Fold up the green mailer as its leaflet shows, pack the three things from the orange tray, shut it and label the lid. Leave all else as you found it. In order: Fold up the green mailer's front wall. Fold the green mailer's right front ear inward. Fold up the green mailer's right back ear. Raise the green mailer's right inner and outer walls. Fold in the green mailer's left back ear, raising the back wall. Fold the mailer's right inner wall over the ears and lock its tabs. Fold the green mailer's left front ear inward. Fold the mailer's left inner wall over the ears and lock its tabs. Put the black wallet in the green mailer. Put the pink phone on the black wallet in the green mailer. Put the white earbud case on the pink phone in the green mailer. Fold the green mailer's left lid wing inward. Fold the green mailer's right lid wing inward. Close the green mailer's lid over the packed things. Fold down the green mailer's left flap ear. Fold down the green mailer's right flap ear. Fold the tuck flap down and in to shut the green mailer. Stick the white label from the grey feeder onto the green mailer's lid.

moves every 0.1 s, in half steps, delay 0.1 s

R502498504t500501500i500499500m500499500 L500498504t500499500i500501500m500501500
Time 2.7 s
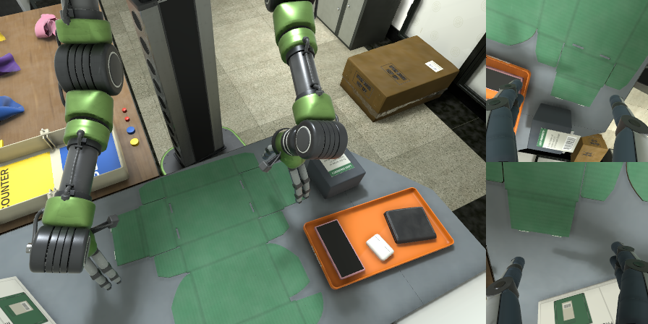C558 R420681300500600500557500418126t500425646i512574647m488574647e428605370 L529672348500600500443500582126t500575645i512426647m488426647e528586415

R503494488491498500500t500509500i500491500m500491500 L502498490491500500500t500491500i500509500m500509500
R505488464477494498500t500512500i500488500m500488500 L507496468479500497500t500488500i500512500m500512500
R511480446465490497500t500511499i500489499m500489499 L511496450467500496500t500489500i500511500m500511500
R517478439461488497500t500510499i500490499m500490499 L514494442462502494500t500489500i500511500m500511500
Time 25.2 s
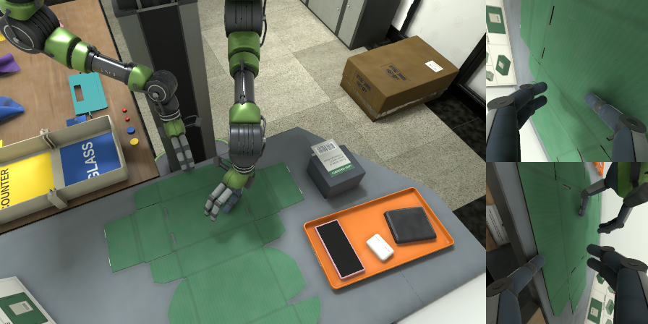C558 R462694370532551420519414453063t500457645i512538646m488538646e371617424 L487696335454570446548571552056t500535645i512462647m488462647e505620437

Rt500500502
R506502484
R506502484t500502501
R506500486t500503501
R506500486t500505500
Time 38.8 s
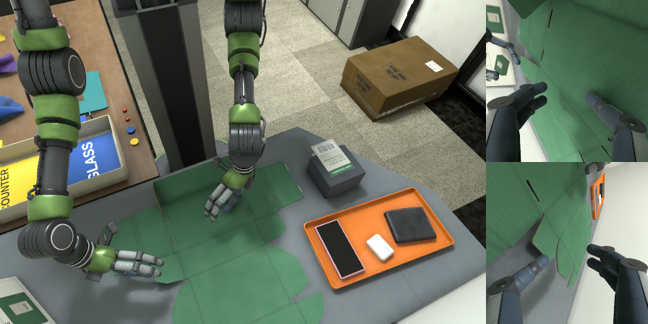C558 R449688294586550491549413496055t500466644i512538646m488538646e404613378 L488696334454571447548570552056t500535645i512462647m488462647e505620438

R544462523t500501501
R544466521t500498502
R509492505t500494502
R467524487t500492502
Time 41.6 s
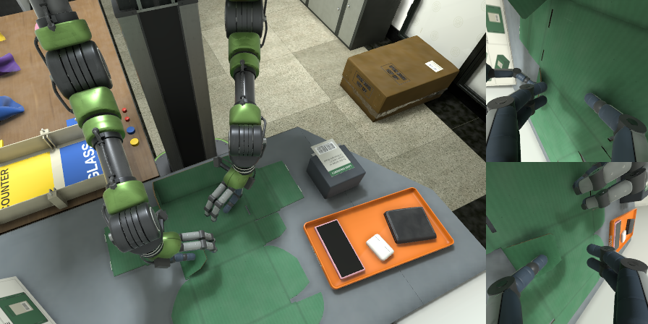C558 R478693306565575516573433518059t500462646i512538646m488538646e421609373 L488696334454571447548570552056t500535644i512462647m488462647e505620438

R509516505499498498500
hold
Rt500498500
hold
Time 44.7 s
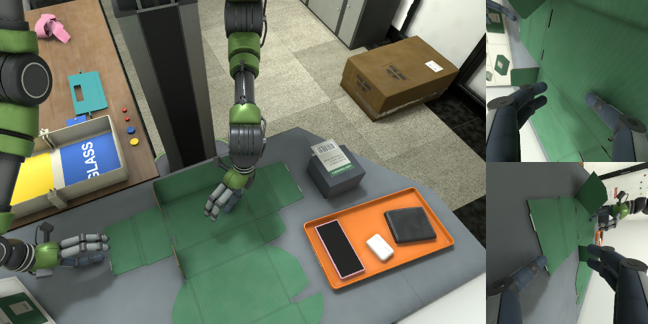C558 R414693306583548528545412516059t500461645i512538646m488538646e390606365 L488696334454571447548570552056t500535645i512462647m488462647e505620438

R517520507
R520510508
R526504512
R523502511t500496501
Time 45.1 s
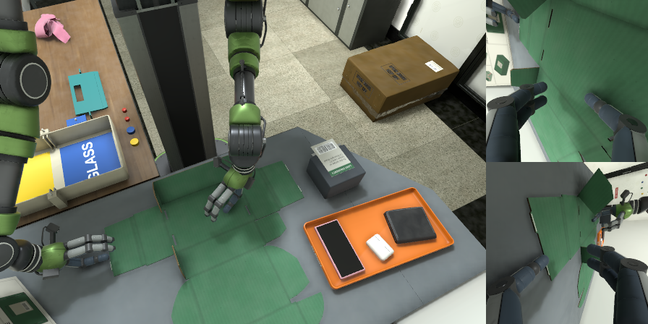C558 R417696307583549528546413516057t500464645i512538646m488538646e391606365 L488696334454571447548570552056t500535645i512462647m488462647e505620438

R519500511t500496501
R516498510t500497501
R515498508t500497501
R515496508
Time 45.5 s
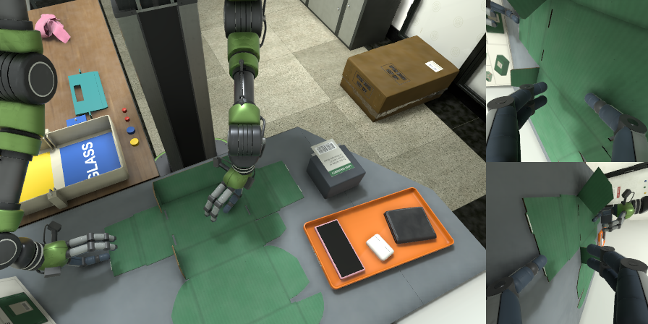C558 R417695307582550527547413516061t500460645i512538646m488538646e392608368 L487696334454571447548570552056t500536644i512462647m488462647e505620438

R512496507
R512496507t500501501
hold
R510496506t500504500
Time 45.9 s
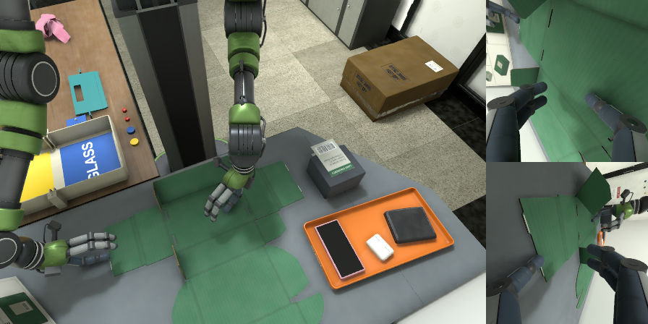C558 R418694307582550528547413516065t500456646i512538646m488538646e393608369 L488696334454571447548570552056t500536644i512462647m488462647e505620438

R510496506t500506500
R510496506t500507500
R510496506t500509500
R510494506t500510500
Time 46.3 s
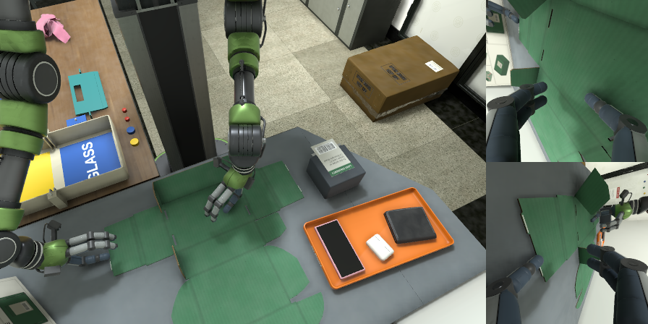C558 R418693308582550528547413516065t500455646i512538646m488538646e393609370 L488696334454571447548570552056t500536644i512462647m488462647e505620438

R510494506t500511500
R510494506t500511500
R510492506t500511499
R512490507t500512499
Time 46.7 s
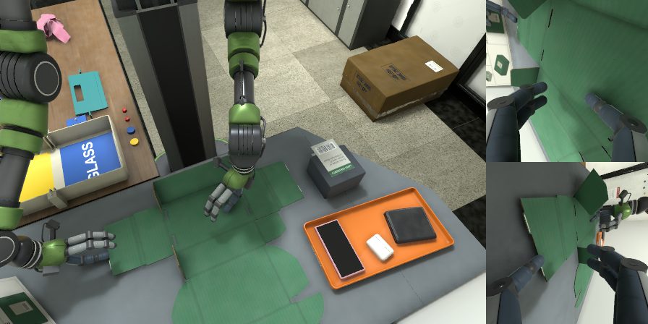C558 R418692307582550528547413516063t500458646i512538646m488538646e393609371 L488696334454571447548570552056t500536644i512462647m488462647e505620438

R515486508503500496500
R518480509
R520466510t500509500
R527450514
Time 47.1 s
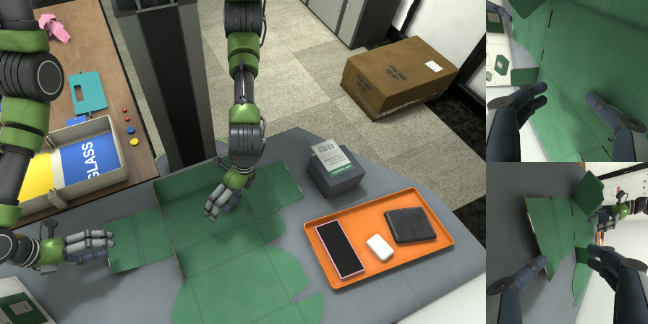C558 R418688308582550528548414516057t500463645i512538646m488538646e394611373 L488696334454571447548570552056t500536644i512462647m488462647e505620438

R537426517t500506500
R549410523
R566400530t500501500
R554416525t500494500
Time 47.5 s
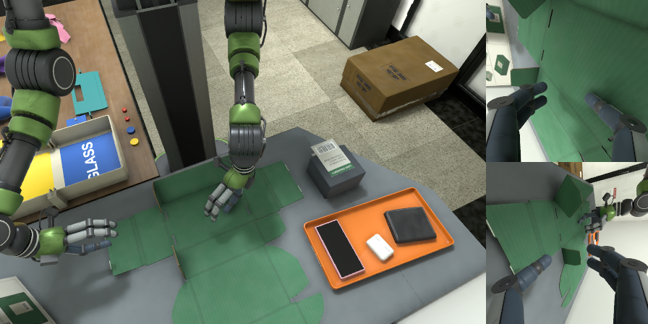C558 R426675311582549528547413516052t500469645i512538646m488538646e397615382 L488696334454571447548570552056t500535644i512462647m488462647e505620438

R507466505t500493500
R458524482t500494500
R426576467
R426604467
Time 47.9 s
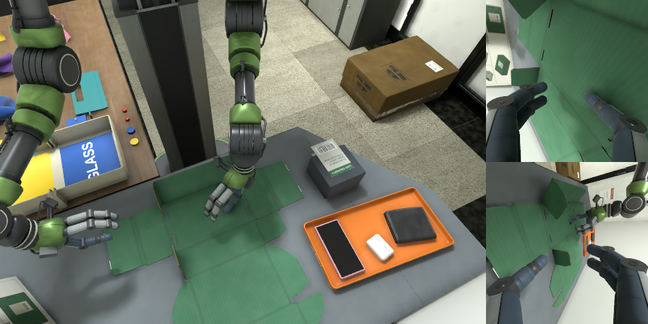C558 R423675310583548528546412515059t500462645i512538646m488538646e396614380 L488696334454571447548571552056t500536644i512462647m488462647e505620438

R449618478
R475612490
R494576501
hold
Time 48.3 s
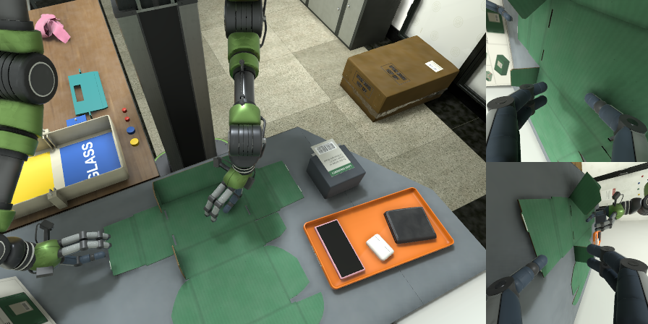C558 R416693306583547529545412515059t500462645i512538646m488538646e391606366 L488696334454571447548570552056t500536644i512462647m488462647e505620438

hold
hold
hold
hold
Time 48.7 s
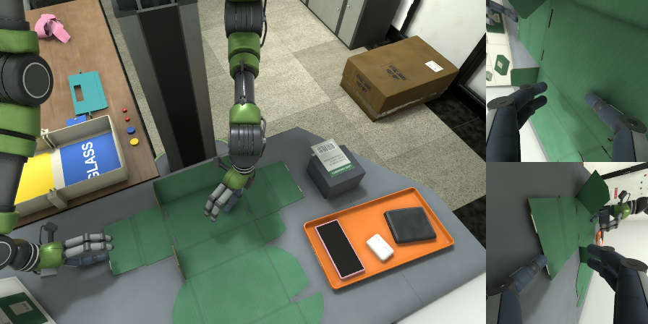C558 R416694307583548528546412515059t500462645i512538646m488538646e391606366 L488696334454571447548570552056t500536644i512462647m488462647e505620438

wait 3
R501504502
R501508502
R500512500
R500510500
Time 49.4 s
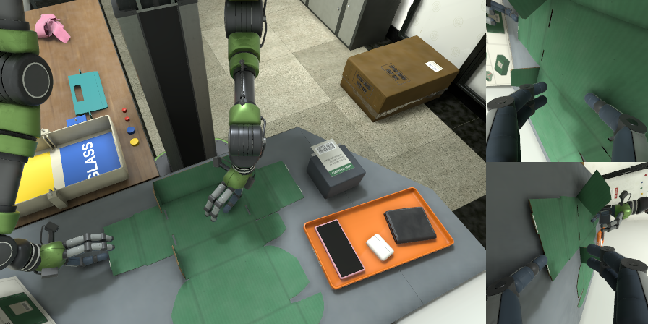C558 R416695307583548528546412515059t500462645i512538646m488538646e391606365 L488696334454571447548570552056t500536644i512462647m488462647e505620438

R505508502
R511506504t500497501
R515504508t500496501
R518502509t500495501
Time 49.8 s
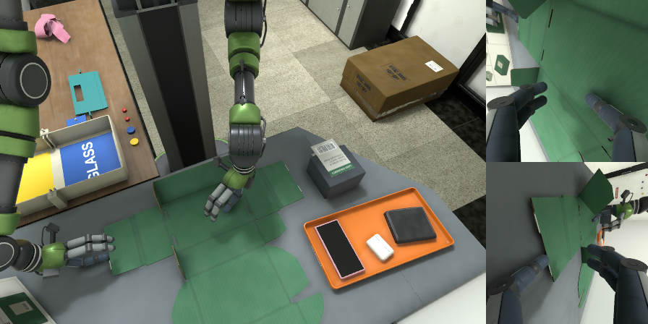C558 R417696307583549528546413516056t500465645i512538646m488538646e391606365 L488696334454571447548570552056t500536644i512462647m488462647e505620438

R519502511t500494501
R520504510t500494501
Rt500494501
Rt500494501
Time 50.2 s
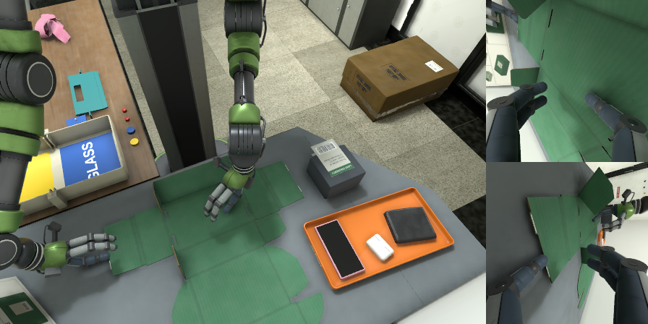C558 R417695307582550527547413516058t500462645i512538646m488538646e392607367 L487696334454571447548570552056t500536645i512462647m488462647e505620438

R516506510
Rt500494501
Rt500494501
Rt500494501
R516506510
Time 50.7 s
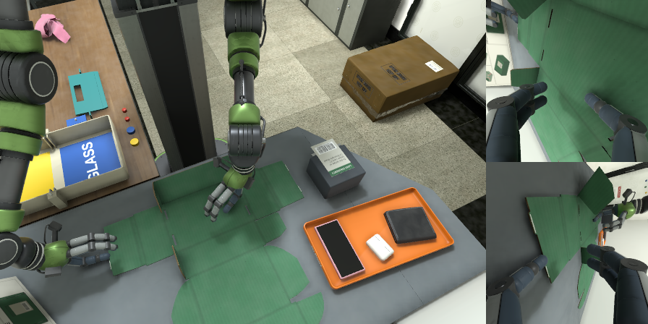C558 R418695307582550527548414516059t500462645i512538646m488538646e392608368 L488696334454571447548570552056t500536644i512462647m488462647e505620438

R516502510
R516498510t500494501
R516496510t500494502
R513494509
R513492509t500498501
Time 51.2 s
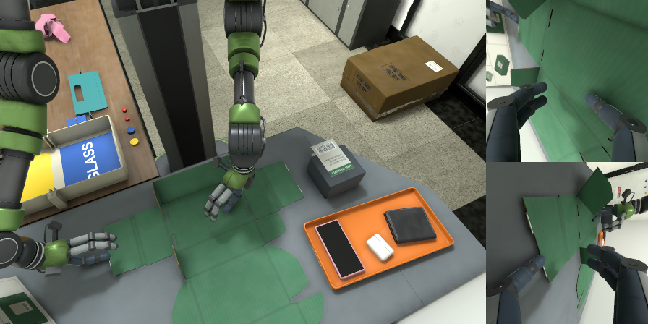C558 R418694308582550527547413516064t500457646i512538646m488538646e393609369 L488696334454571447548570552056t500536644i512462647m488462647e505620438

R512492507t500500501
R512492507t500503500
R512490507t500506500
R511488508t500508500
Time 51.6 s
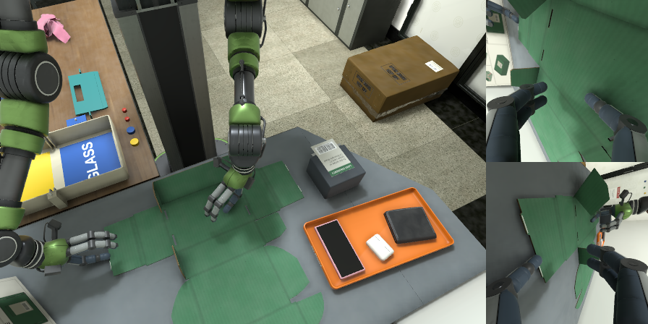C558 R418693308582550528547413516068t500452646i512538646m488538646e393610371 L488696334454571447548570552056t500536644i512462647m488462647e505620438

R510486506t500509500
R512484507t500510500
R512480507t500511499
R513478509t500511499
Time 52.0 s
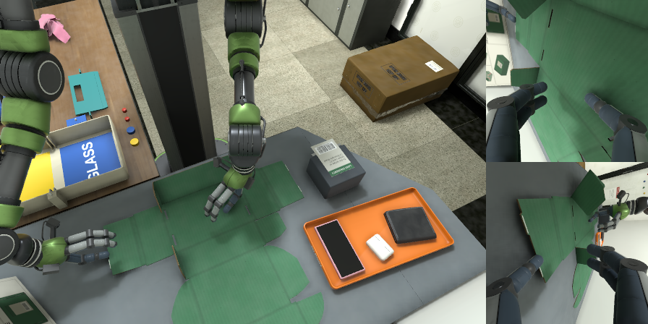C558 R419690308582550528547413516065t500456646i512538646m488538646e394611373 L488696334454571447548570552056t500536644i512462647m488462647e505620438

R515474508t500510499
R515472508t500508500
R512476507
R510484506t500503500
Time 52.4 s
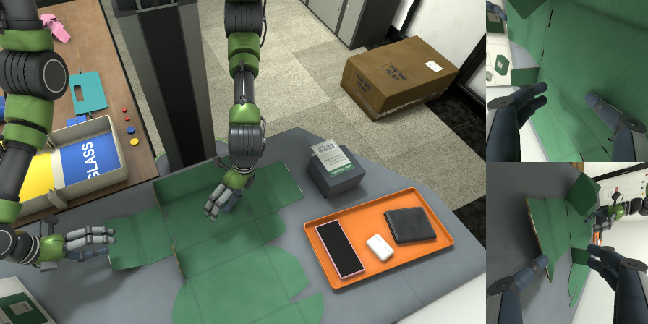C558 R420685309582549528547413516056t500465645i512538646m488538646e394612376 L488696334454571447548570552056t500536644i512462647m488462647e505620438

Rt500501500
Rt500499500
Rt500498501
Rt500497501
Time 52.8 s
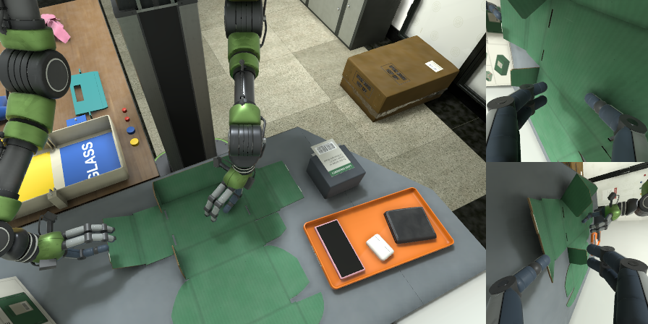C558 R420684309583549528546413516055t500465645i512538646m488538646e394612376 L488696334454571447548570552056t500536644i512462647m488462647e505620438

hold
R510494506t500498500
R520478510
R532460516t500499500
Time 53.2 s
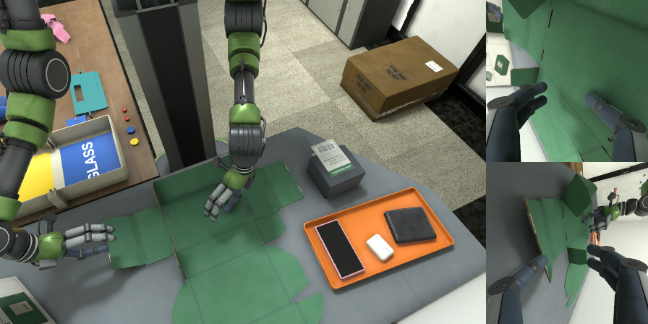C558 R420683309583549528546413516060t500461646i512538646m488538646e395613377 L488696334454571447548570552056t500536644i512462647m488462647e505620438

R540450518
R546450522
R549454523
R552458524t500501500
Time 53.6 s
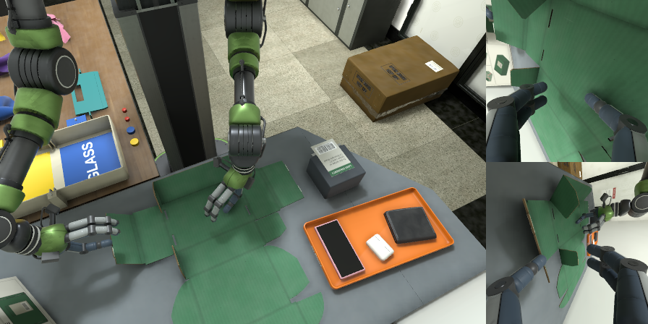C558 R426675311583549528547413516061t500460646i512538646m488538646e397616383 L488696334454571447548570552056t500536644i512462647m488462647e505620438

R554462525
R548470521t500502500
R532482516
hold
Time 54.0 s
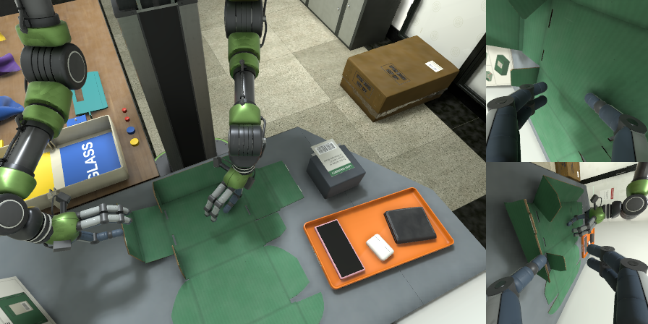C558 R434669315583549528546413516060t500460646i512538646m488538646e400617388 L488696334454571447548570552056t500536644i512462647m488462647e505620438

hold
hold
R494522496
R485544492
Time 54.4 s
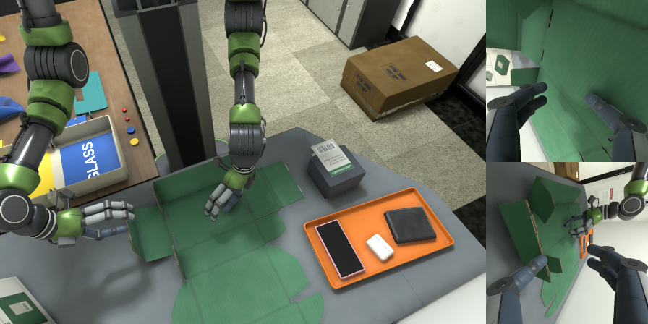C558 R435669316583548528546413516060t500461646i512538646m488538646e400617388 L488696334454571447548570552056t500536644i512462647m488462647e505620438

R479566488
R476576487
R474576488
R478562491t500499500
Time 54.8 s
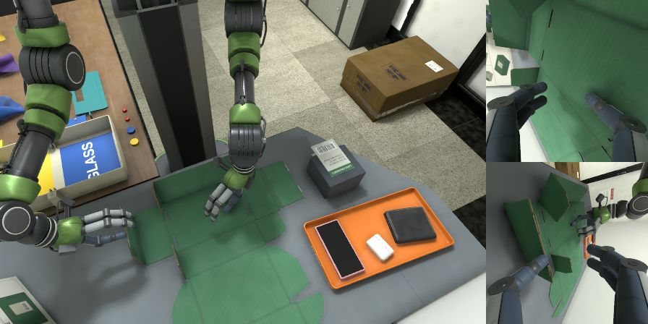C558 R432678314583548528545412515058t500463645i512538646m488538646e399616385 L488696334454571447548570552056t500536644i512462647m488462647e505620438

R497512499496500506500t500499500
R525458510495500513500t500499500
R561420526494500516500
R590408539495500518500
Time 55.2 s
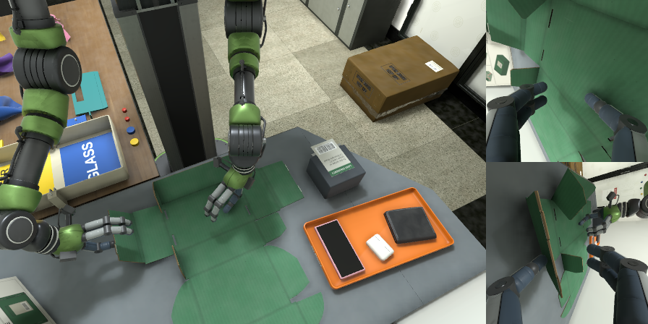C558 R431680314581552528549415517060t500460645i512538646m488538646e400617387 L488696334454571447548570552056t500536644i512462647m488462647e505620438

R610422549493500519500
R618440552493500519500
R618466552493500519500
R612486548494500516500
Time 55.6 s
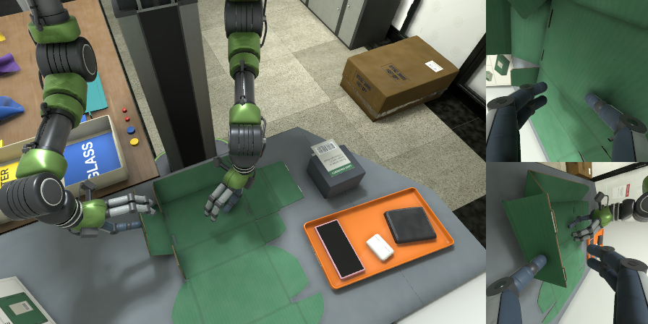C558 R449668322574562525559422520061t500460645i512538646m488538646e405619397 L488696334454571447548570552056t500536644i512462647m488462647e505620438

R601506544495500513500
R584516537498500510500t500502500
R557516526
R522508509
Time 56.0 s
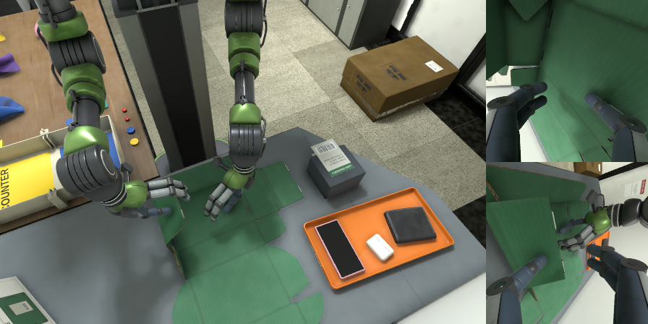C558 R466669329569569523565428522060t500461645i512538646m488538646e407620400 L488696334454571447548570552056t500536644i512462647m488462647e505620438

R460488482502500495500
R406474457504500489500
R382478448505500487500
R388496452505500487500
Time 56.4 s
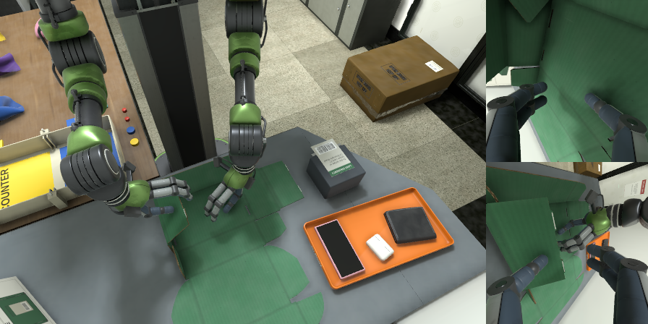C558 R459666326571567524563425521059t500462645i512538646m488538646e405620398 L488696334454571447548571552056t500536644i512462647m488462647e505620438

R401510457503500488500
R407512460502498490500t500499500
R409496464502494495500
R415478470500490500500
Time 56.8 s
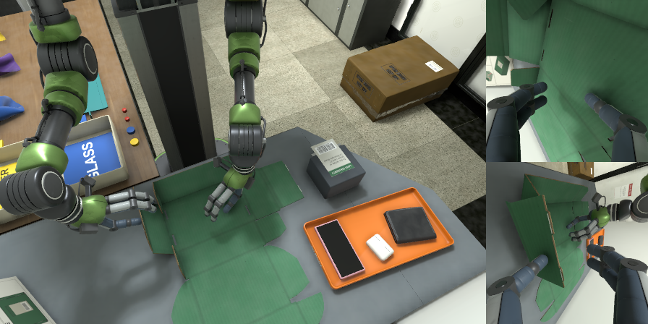C558 R441667318575561526557420520059t500462645i512538646m488538646e402618392 L488696334454571447548570552056t500536644i512462647m488462647e505620438

R439476480499490503500
hold
hold
hold
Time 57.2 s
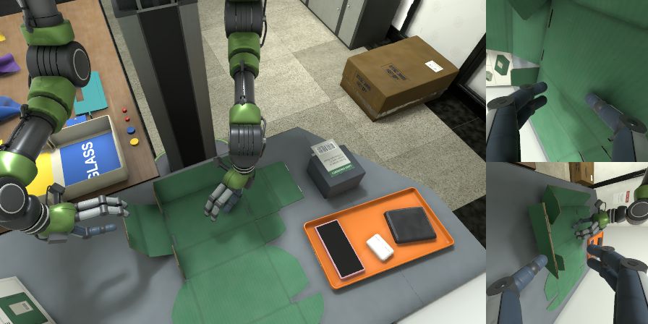C558 R431664315574561529557421523059t500461645i512538646m488538646e400617389 L488696334454571447548570552056t500536644i512462647m488462647e505620438

hold
R522476509503532492500
R547456519504556485500
R573458536504550485500
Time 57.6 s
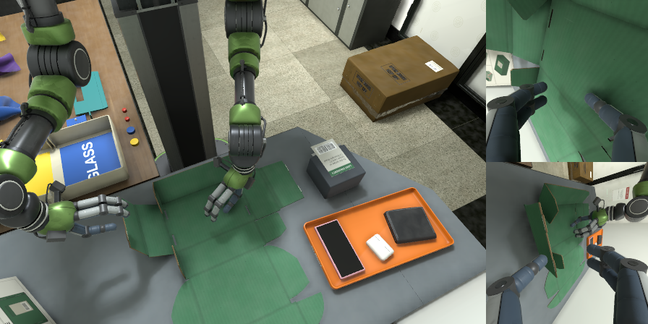C558 R434661316579558519557419514059t500461645i512538646m488538646e400619394 L488696334454571447548570552056t500536644i512462647m488462647e505620438

R589476546501524493500
R599492552500500500500
R599504554500490504500
R595528558499476512500
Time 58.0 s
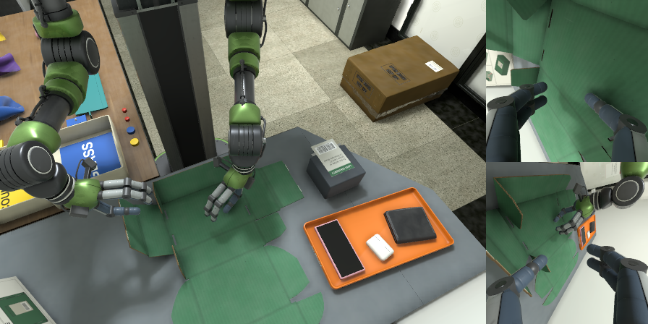C558 R450658324581557512556418509059t500461645i512538646m488538646e402621403 L488696334454571447548571552056t500536644i512462647m488462647e505620438

R588554562497466517500
R583574566493458519500
R578582565491458518500
R566586555488466512500
